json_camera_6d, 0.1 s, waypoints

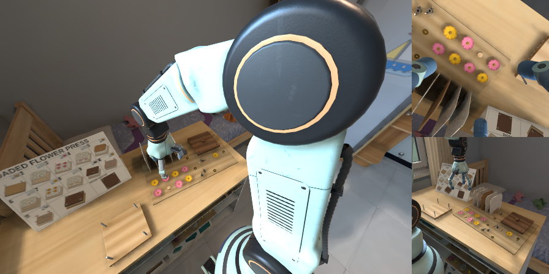R -157 104 569, -2 69 72, -81 41 -42, 96, tips 0 -61 146, 46 27 147, -47 27 147. Base. Camera 751, 0 -72 -70
{"arm": {"position": [-0.157, 0.104, 0.569], "rotation": [0.585, 0.592, -0.554, -0.810, 0.411, -0.418], "gripper": 0.096, "thumb": [0.000, -0.061, 0.146], "index": [0.046, 0.027, 0.147], "middle": [-0.047, 0.027, 0.147]}, "base": [0.000, 0.000, 0.000]}

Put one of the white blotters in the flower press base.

{"arm": {"position": [-0.171, 0.101, 0.582], "rotation": [0.602, 0.557, -0.571, -0.798, 0.420, -0.432], "gripper": 0.084, "thumb": [0.000, -0.056, 0.147], "index": [0.040, 0.023, 0.147], "middle": [-0.040, 0.023, 0.147]}, "base": [0.000, 0.000, -0.001]}
